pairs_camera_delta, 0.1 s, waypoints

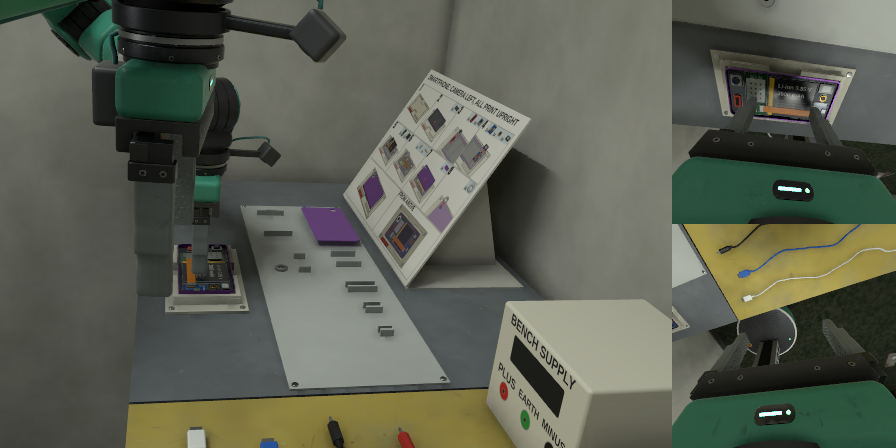R -113 9 485, -10 93 35, 8 36 -93, 110. L -191 39 1014, -10 93 35, 16 36 -92, 78. Base. Camera 451, 10 -93 -35

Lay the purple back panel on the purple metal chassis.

R: position x=-1 y=+0 z=+0 rotation rx=+0.0 ry=+0.0 rz=-0.1 | L: position x=+41 y=-27 z=+54 rotation rx=-2.2 ry=+18.2 rz=+6.9 grip=+3 | base forward=+0 left=+0 turn_left=+0.0
